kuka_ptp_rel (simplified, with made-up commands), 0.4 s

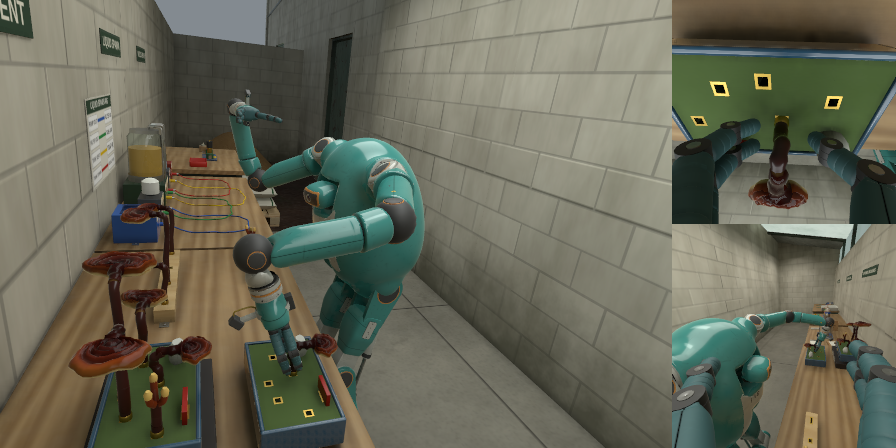R joints 53 40 37 108 -43 103 -103, 301 -248 489, -18 98 -7, 98 18 2, 126, tips 0 -75 146, 12 74 147, -12 74 147. L joints 62 81 -57 69 -90 100 -94, 408 556 102, -32 6 -94, -11 -99 -2, 48, tips 0 33 146, 12 -32 147, -12 -32 147. Torso joints 474. Base. Camera 634 1211 616, -40 -86 -31, -92 39 10

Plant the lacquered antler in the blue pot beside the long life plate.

R: PTP_REL {A1 -0.02, A2 0.02, A3 0.07, A4 0.14, A5 0.07, A6 -0.06, A7 0.09}
L: PTP_REL {A1 7.51, A2 -4.73, A3 0.22, A4 -4.68, A5 -2.10, A6 5.19, A7 5.96}
L: GRIP(48.0)
